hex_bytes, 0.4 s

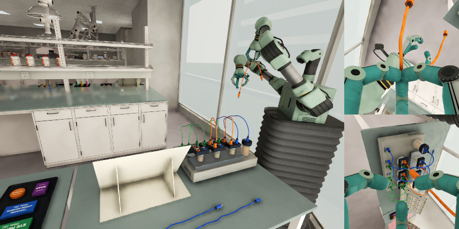R 526 208 1305, -10 84 -53, -15 -54 -83, 40, tips 0 -28 132, 24 14 133, -24 14 133. L 576 15 1261, 8 91 41, -16 42 -89, 1, tips 0 8 133, 7 -5 133, -8 -4 133. Base. Camera 658, 1 33 94, 100 -4 0

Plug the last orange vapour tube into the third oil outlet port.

800800800800800800B81800800800800800800800800800800800800800800800EB1800800800800800800800800800800800800
